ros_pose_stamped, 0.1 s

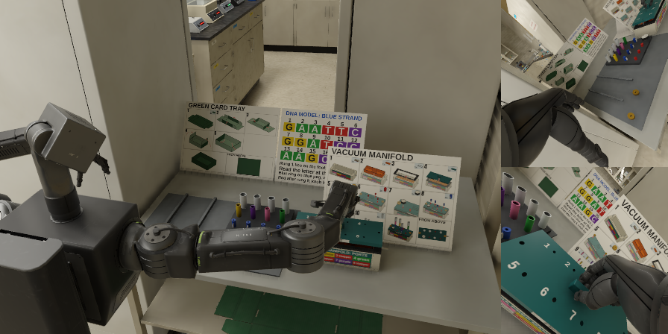R 547 -542 923, 2 -1 -100, 100 6 2, 5, tips 13 30 104, 20 49 105, 5 48 106, -9 34 48, -16 29 51. L 400 205 1073, 0 0 -100, -91 42 0, 81, tips 13 10 103, 18 -89 104, 3 -90 105, -11 -90 102, -24 -88 86. Base. Camera -577 -648 1780, 82 28 -50, 30 -95 -4
right_pose: {position: {x: 0.5472, y: -0.5420, z: 0.9232}, orientation: {x: 0.686, y: 0.727, z: 0.004, w: 0.008}}
right_gripper: {position: 0.0055}
right_thumb: {thumb_x: 0.0131, thumb_y: 0.0304, thumb_z: 0.1044}
right_index: {index_x: 0.0201, index_y: 0.0487, index_z: 0.1052}
right_middle: {middle_x: 0.0052, middle_y: 0.0482, middle_z: 0.1057}
right_ring: {ring_x: -0.0085, ring_y: 0.0343, ring_z: 0.0480}
right_little: {little_x: -0.0157, little_y: 0.0288, little_z: 0.0506}
left_pose: {position: {x: 0.3997, y: 0.2050, z: 1.0732}, orientation: {x: 0.538, y: -0.843, z: 0.000, w: 0.001}}
left_gripper: {position: 0.0806}
left_thumb: {thumb_x: 0.0127, thumb_y: 0.0103, thumb_z: 0.1033}
left_index: {index_x: 0.0177, index_y: -0.0890, index_z: 0.1043}
left_middle: {middle_x: 0.0033, middle_y: -0.0895, middle_z: 0.1052}
left_ring: {ring_x: -0.0105, ring_y: -0.0901, ring_z: 0.1021}
left_little: {little_x: -0.0237, little_y: -0.0879, little_z: 0.0857}
base: {forward: 0.0000, left: 0.0000, turn_left: 0.000}

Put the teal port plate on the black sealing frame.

right_pose: {position: {x: 0.5466, y: -0.5418, z: 0.9160}, orientation: {x: 0.687, y: 0.727, z: 0.004, w: 0.008}}
right_gripper: {position: 0.0000}
right_thumb: {thumb_x: 0.0188, thumb_y: 0.0694, thumb_z: 0.0796}
right_index: {index_x: 0.0161, index_y: 0.0294, index_z: 0.0956}
right_middle: {middle_x: 0.0037, middle_y: 0.0271, middle_z: 0.0927}
right_ring: {ring_x: -0.0088, ring_y: 0.0345, ring_z: 0.0476}
right_little: {little_x: -0.0146, little_y: 0.0290, little_z: 0.0509}
left_pose: {position: {x: 0.3994, y: 0.2052, z: 1.0733}, orientation: {x: 0.538, y: -0.843, z: 0.000, w: 0.001}}
base: {forward: -0.0001, left: -0.0002, turn_left: 0.000}
